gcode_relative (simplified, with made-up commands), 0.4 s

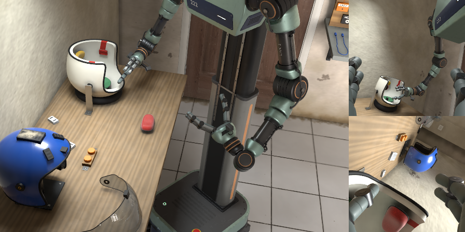R 196 -399 164, 91 36 -20, -2 54 84, 83, tips 0 -51 145, 12 50 147, -12 50 147. L 252 156 345, -3 -88 47, -97 14 21, 126, tips 0 75 145, 12 -74 147, -12 -74 147. Base. Camera 1266 989 1321, -56 -55 -62, -73 68 7

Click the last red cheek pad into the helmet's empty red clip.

T1 G91 G1 X-4.3 Y56.9 Z-24.8 A-19.8 B6.3 C17.7 S83.8
